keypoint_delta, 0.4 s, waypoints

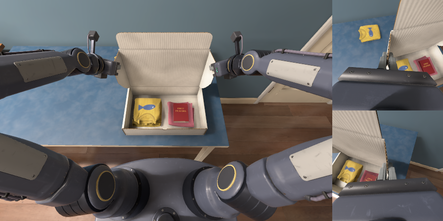R 195 470 474, -28 71 65, 92 0 39, 6. L -205 470 478, 24 71 66, 94 0 -34, 6. Base. Head 0 60. Camera 737, 0 87 50, 100 0 0

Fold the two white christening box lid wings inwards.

R434500489575498528588498502 L556500493433500521421500498 B500500500
